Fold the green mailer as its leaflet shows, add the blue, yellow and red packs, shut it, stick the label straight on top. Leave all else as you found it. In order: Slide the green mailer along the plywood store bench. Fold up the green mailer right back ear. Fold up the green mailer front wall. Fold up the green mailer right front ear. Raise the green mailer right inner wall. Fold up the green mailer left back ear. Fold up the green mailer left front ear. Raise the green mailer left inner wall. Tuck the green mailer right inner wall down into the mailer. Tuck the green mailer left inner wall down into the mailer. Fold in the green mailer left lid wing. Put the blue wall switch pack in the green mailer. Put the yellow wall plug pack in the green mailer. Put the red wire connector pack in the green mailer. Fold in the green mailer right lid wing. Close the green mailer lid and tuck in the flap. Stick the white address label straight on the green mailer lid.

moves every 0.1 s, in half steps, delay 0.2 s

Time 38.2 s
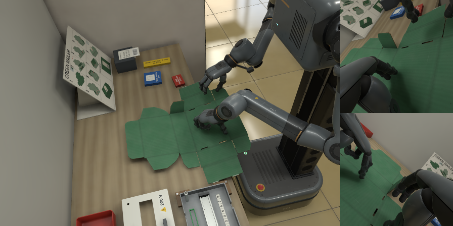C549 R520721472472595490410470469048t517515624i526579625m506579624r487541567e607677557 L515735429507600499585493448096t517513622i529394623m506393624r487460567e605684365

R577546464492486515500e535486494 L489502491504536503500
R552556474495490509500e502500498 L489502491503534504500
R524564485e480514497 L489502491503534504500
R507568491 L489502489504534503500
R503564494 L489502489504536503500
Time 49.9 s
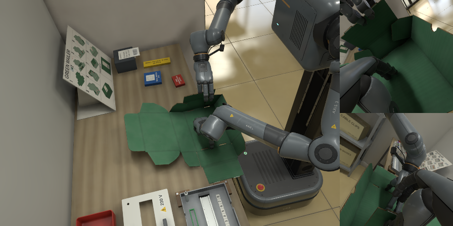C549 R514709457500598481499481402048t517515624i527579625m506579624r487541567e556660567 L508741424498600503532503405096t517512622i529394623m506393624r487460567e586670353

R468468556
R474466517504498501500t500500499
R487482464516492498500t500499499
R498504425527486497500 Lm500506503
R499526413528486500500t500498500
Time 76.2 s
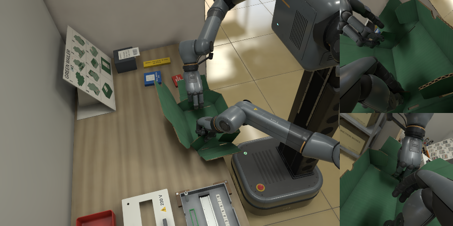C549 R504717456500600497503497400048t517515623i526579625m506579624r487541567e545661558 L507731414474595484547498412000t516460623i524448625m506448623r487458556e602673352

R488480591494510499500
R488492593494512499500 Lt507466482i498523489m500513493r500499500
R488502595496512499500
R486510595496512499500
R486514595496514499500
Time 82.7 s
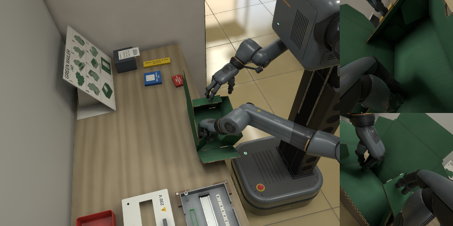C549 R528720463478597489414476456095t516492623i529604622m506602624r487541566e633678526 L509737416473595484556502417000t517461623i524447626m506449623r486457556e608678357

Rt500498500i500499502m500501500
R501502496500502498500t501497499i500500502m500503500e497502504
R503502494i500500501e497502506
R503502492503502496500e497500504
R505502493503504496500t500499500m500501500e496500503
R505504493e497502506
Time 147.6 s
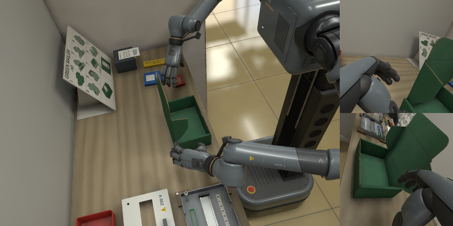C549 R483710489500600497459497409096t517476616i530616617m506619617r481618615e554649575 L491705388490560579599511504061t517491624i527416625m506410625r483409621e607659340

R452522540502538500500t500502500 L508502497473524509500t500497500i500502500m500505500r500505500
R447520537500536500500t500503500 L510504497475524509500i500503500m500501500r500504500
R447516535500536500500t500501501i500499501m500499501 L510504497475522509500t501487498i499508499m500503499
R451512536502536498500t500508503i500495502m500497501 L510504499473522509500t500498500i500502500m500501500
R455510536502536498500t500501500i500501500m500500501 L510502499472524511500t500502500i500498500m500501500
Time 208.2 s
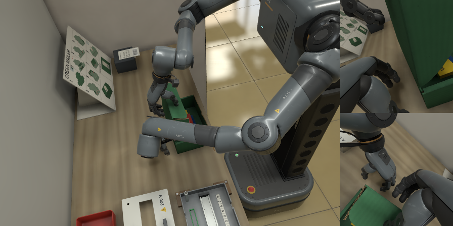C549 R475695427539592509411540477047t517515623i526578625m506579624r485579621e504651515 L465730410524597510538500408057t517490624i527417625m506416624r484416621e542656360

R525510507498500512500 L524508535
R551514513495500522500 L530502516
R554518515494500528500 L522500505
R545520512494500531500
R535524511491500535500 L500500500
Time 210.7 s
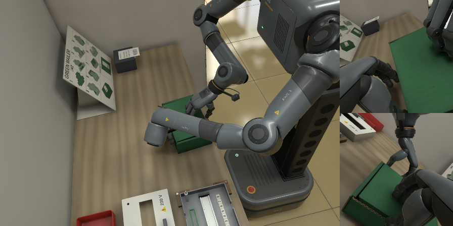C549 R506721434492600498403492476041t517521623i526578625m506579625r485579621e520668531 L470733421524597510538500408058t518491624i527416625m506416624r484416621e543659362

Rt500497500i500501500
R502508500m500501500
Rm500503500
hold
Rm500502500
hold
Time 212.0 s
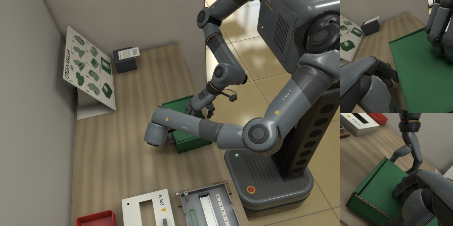C549 R506723434500600499403500476047t517515623i526578624m506578624r485579621e523672531 L470733421524597510538500408058t517491624i527417625m506416624r484416621e543659362

R502508500500498498500i500499501e580552492
Rm500500501e582548487
R502510500e585544479
R502510500502500498500e586536473
Re587532467
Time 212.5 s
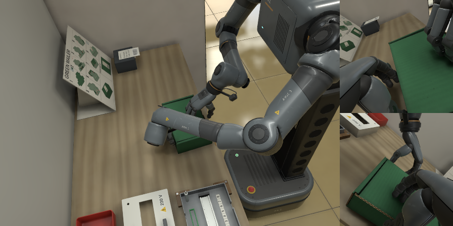C549 R506723434500600499403499475047t517515623i526579625m506579625r485579621e544686530 L470732421524597510538500408058t517491624i527417625m506416624r484416621e543659362

Ri500499500e588526463
R501496504t500504500i499494500m500495500r500496500e573518467 L497488494t500495500i500504500m500504500r500504500
R496460516502500500500t500510500m500491500r501490500e537508483 L490454483t500490500i499510500m500510500r501510500
R477434533501500506500t500506500i499493499m500494499r501490500 L492426471498500502500t500488500i499512500m500512500r501512500e503462462
R455448555501502510500t500504500i499494499m500494499r500495500 L509420463493500505500t500489500i499512500m500512500r501512500
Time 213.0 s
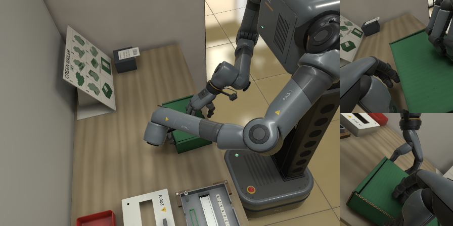C549 R506722435500600499403500475042t517517623i526575625m506576625r485577621e565693522 L469730420524597510538500408054t517489624i527419625m506418624r484418621e543659361

R440476571500502514500t500503500m500497500r500498500 L528428459489500509500t500490500i499506500m500505500r500505500
R436498576500502516500 L546440458484500512500t500498500i500505500m500505500r500505500
R437510579498504516500t500506499i500497500m500499500 L556446457484502514500t500497500m500504500r500504500
R439516581498504516500t499500500i500500501e509474568 L554442455484502514500t500497499i500503499m500501500r500503500
R441516583500502516500t500505499i500498500m500498500 L539446463487502510500t501482495i499510497m500504498
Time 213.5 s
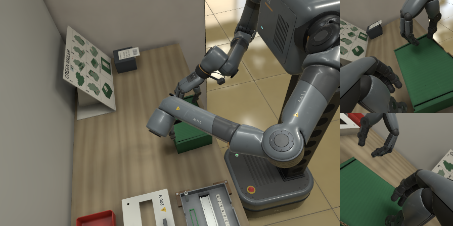C549 R494713450490600499403490476028t517524624i525568624m506569625r485569621e565691531 L474712410516599502538495408028t517475624i525432625m506431625r485430621e551648347

R444514588500502516500t500499500i500501500m500499500 L520472482t500498500i500501500m500501500
R448510592500502518500 L504494497498500500500t500493498i500504499m500503499
R452506593498504518500t500498501m500501500 Lt499507502i500495501m500499501
R458502593498504518500e526466552 L498500500
R461496596500502518500
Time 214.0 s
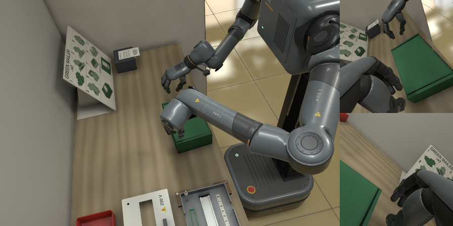C549 R478716473475597499405476478024t517527623i525567625m506567624r485569621e569684548 L482702402508599492538489408015t517467622i525437624m506435624r486433621e560640338

R463494596500502518500
R465494596500504518500
R467494599500504518500
R471492597500502518500e537484513
R471492599499502520500e536492505
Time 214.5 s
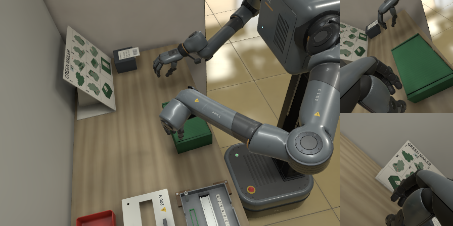C549 R465715501458591498411459481026t517526624i525568625m506568624r485569621e578675560 L482702402509599492538489408021t516472623i525434624m506434624r486433621e560640338

R473492597497504520500
R473494597498504518500
R473496599500504518500
R475500600500504518500
R475502600499504520500
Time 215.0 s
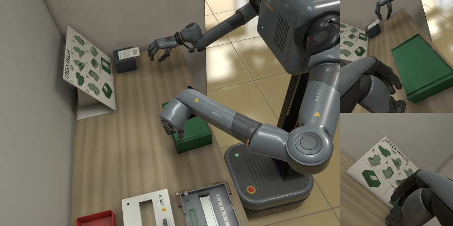C549 R457713528443582498419444484026t517526624i525568625m506568624r485569621e587674560 L482702402509599492538489408021t516472623i525434624m506434624r486433621e560640338

R473506599499502520500
R471514595498502518500
R466524590498504518500
R458542573500504516500
R461546549501502510500
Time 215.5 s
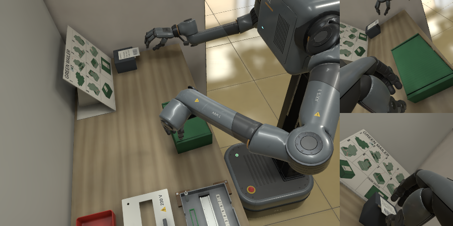C549 R450714552431573499428432486026t517526624i525568625m506568624r485569621e585684547 L482702402509599492538489408021t516472623i525434624m506434624r486433621e560640338

R479528523
R495508505500502502500
hold
hold
hold
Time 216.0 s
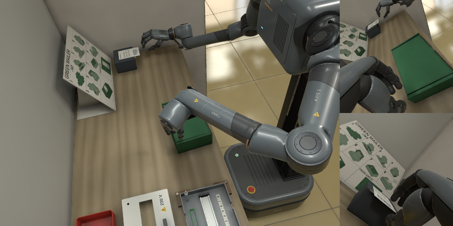C549 R442722564425566499434426487026t517526624i525568625m506568624r485569621e573688540 L482702402509599492538489408021t516472623i525434624m506434624r486433621e560640338

R476510495
R455520490 L500500500
R451518490
R459510491
R463504491
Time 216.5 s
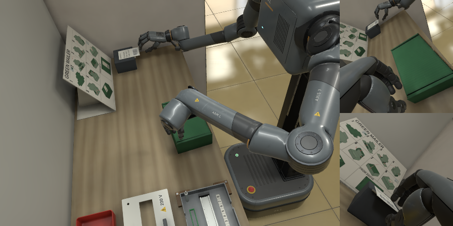C549 R437723563425566500434426488026t517526624i525568625m506568624r485569621e567689538 L482702402509599492538489408021t516472623i525434624m506434624r486433621e560640338

R469500494
R480500495
hold
R500500502
R502498502
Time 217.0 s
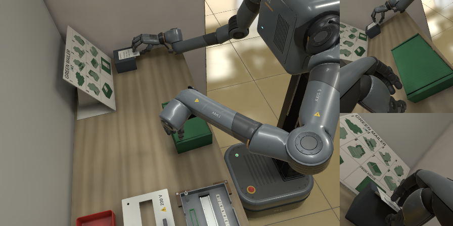C549 R428725561425566500434426488026t517526624i525568625m506568624r485569621e558688537 L482702402509599492538489408021t516472623i525434624m506434624r486433621e560640338

Rt500504500i500497500m500497500r500498500
R500500498t500506500i500495500m500495500r500496500
Rt500506500r500496500
Rt500505500i500495500m500495500r500496500
Rt500505500i500495500m500495500r500496500
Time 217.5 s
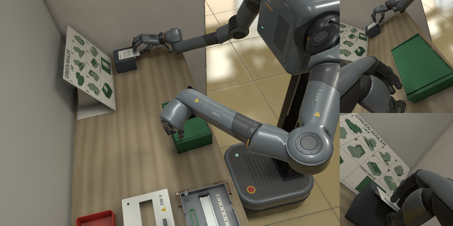C549 R428725561425566500434426488019t517530624i525565625m506565625r486566621e558688537 L482702402509599492538489408021t516472623i525434624m506434624r486433621e560640338

Rt500505500i500495500m500495500r500496500
Rt500505500i499495500m500495500r500495500
Rt500506500i500499500m500495500r500495500
Rt500505500m500500499r500495500
Rt500506498i500496499m500498499r501494500
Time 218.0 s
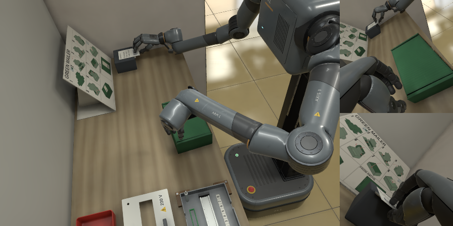C549 R428725561425566500434426488008t517535624i525559625m506559625r486560621e558688537 L482702402509599492538489408021t516472623i525434624m506434624r486433621e560640338

Rt501508496i500494498m500497498
Rt501507497
Rt501505498
hold
Rt501505498r500499499
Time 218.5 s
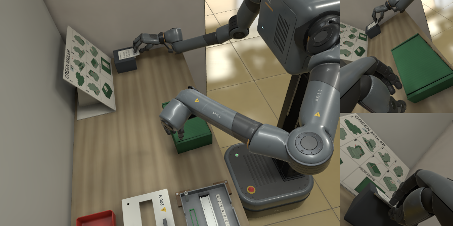C549 R428724561425566500435425488003t517539623i524558625m506558624r487553621e558688537 L482702402509599492538489408021t516472623i525434624m506434624r486433621e560640338

Rt501506498i500495498
R500504500t501507498i500494498m500497499
Rt501508498i499493498
hold
Rt501507498
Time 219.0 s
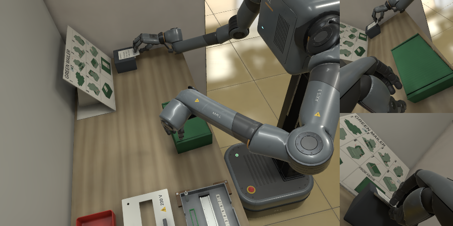C549 R428724561425566500435425488002t517539623i524558624m506558624r487553620e558688537 L482702402509599492538489408021t516472623i525434624m506434624r486433621e560640338

Rt501506498
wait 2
R504490501
R510476503
R517466506
R523458507
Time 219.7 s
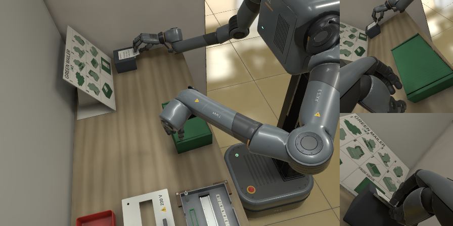C549 R428723561425566500435425488000t517541622i524557624m506557624r487553620e559688537 L482702402509599492538489408021t516472623i525434624m506434624r486433621e560640338

R525454507
R525452507m500498500
R528448506r500501500
R529440506m500498499
R529428498m500498499
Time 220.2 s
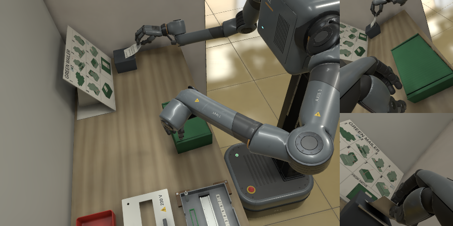C549 R434712563425566500434426488000t517542622i524554624m506556624r487552620e568686544 L482702402509599492538489408021t516472623i525434624m506434624r486433621e560640338

R526426483500498500500
R527446449
R529470417
R529488399
R530494395500498500500
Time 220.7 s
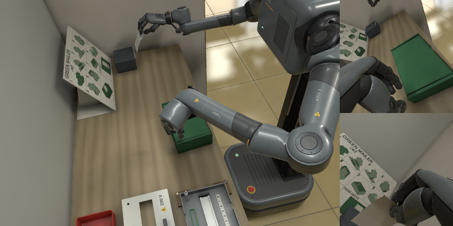C549 R442695558425567499434426487000t517542622i524554624m506556624r487553620e580680554 L482702402509599492538489408021t516472623i525434624m506434624r486433621e560640338

R528498393
R526502394500498500500e521518462
R524504396
R522506394500498500500
R516508391
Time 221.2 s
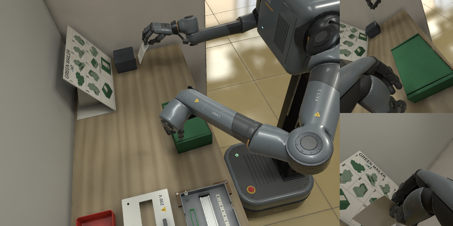C549 R450693530425567499434426487000t517542622i524554624m506556624r487553620e588684546 L482702402509599492538489408021t516472623i525434624m506434624r486433621e560640338

R510512392500496500500
R502516391e492522438
R496518395e480516451
R494520394500498500500e472512470
R500520393500496500500e467508490
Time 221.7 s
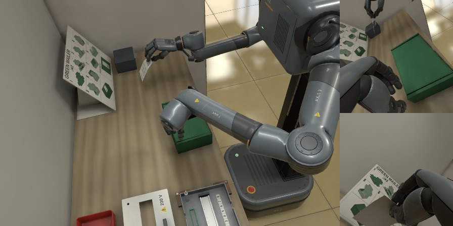C549 R454696501425566498434426486000t517542622i524554624m506556624r487553620e590691529 L482702402509599492538489408021t516472623i525434624m506434624r486433621e560640338

R517514399e473502507
R537506404500496500500e490500503
R556498411e501500504
R567492416500496498500e517500496
R575490421e518498498
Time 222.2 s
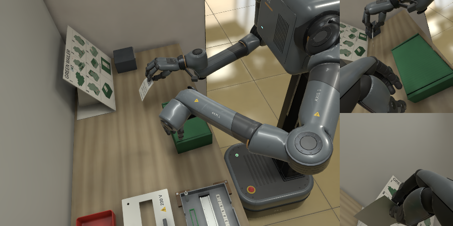C549 R455700475425566497435426485000t517542622i524554624m506556624r487553620e584692525 L482702402509599492538489408021t516472623i525434624m506434624r486433621e560640338

R577490423500496500500e514498500
R578492426e521498493
R578496427e513498492 L500500500
R574510431500498500500e499500496
R563526438e497502492
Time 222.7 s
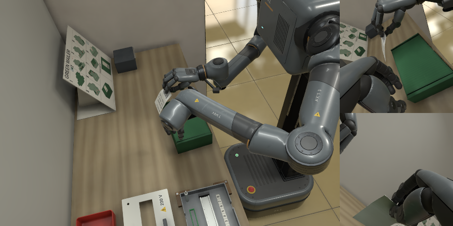C549 R477697451425566495435426483000t517542622i524554624m506556624r487553620e588692524 L482702402509599492538489408021t516472623i525434624m506434624r486433621e560640338

R537522461
hold
hold
Rt500504499i500495498m500497499
hold
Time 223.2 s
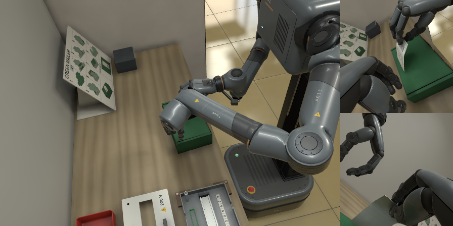C549 R490701439425566494436426482000t517542622i524554624m506556624r487553620e588692522 L482702402509599492538489408021t516472623i525434624m506434624r486433621e560640338

hold
R498516500500504500500e488502500
R500530502500510500500e484504498
R509534505
R519528507
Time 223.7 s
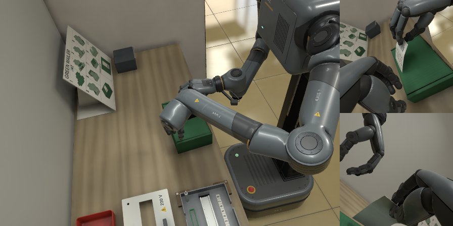C549 R490702439425566495435426483000t516541623i524554624m506555624r487553620e587692522 L482702402509599492538489408021t516472623i525434624m506434624r486433621e560640338

R525526507
R528528506
R526530505
R522530505
R520532505
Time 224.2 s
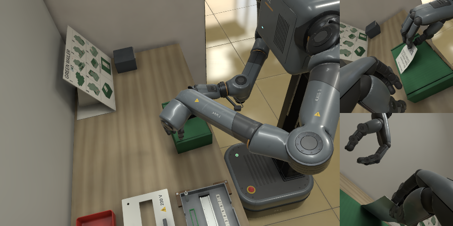C549 R495710440425566497435426485000t516541623i524554624m506555624r487553620e588692525 L482702402509599492538489408021t516472623i525434624m506434624r486433621e560640338

R516532504
R510520503
hold
hold
hold
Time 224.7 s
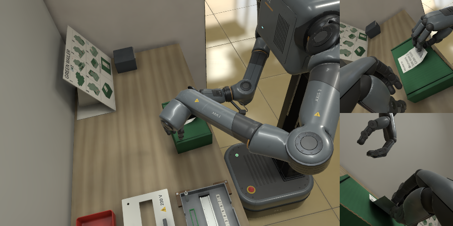C549 R499718441425566497435426485000t516541623i524554624m506555624r487553620e588691527 L482702402509599492538489408021t516472623i525434624m506434624r486433621e560640338

R500492498500504498500 L502508534498500498500
R501488496500506500500 L501516569494502497500
R501496496500506500500 L501520585492504497500
R503508496500504500500 L501520583492502497500
R502508498 L502520579494502497500
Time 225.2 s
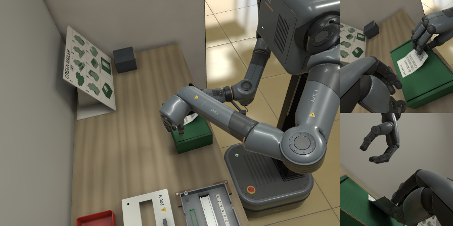C549 R499717441425566499434426487000t516541623i524554624m506555624r487553620e589692525 L482704409510599490537487408021t516472623i525434624m506434624r486433621e557643340

R500504498 L504522575494502497500
L506528563494502497500
L504532549496502497500
L504538529e487514521
L507542511
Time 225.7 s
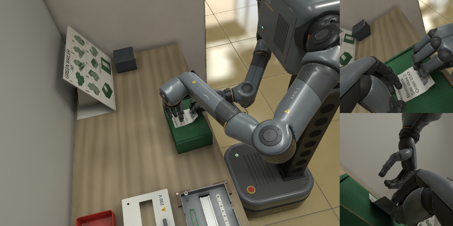C549 R500718440425566500434426488000t516541623i524554623m506555624r487553620e589692524 L483710430513598484535480408021t516472623i525434624m506434624r486433621e546649352

L506538501
L504530501
L502524500
L502520500
Rt502506498m500497498 L502516498
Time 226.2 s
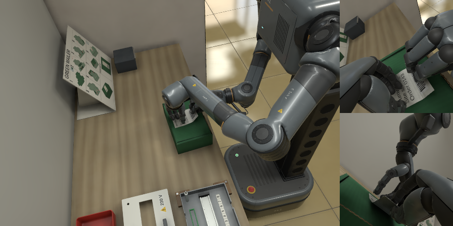C549 R500718440425566500434426488000t516541623i524554623m506555624r487553620e589692524 L484720433514598483534480408021t516472623i525434624m506434624r486433621e544653355

L503514496498500500500i500497501
L503512494i500496502m500497501
Rm500498499 Li500495502
Rt501505498i500497499 Lm500496502
Rt500502500i500499500m500499500 Li501494502m500496502
